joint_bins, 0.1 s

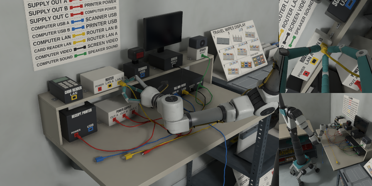R joints 12 31 -39 96 -57 -67 -88, 661 -343 1036, 85 -52 -6, -6 1 -100, 16, tips 0 -19 200, 11 6 200, -11 6 199. Torso joints 482. Base. Camera 107 860 1621, 35 -84 -42, -93 -38 -1

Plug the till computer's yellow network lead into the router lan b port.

128 128 128 128 128 128 128 7 128 130 127 128 128 128 128 128 128 128 128 128 128
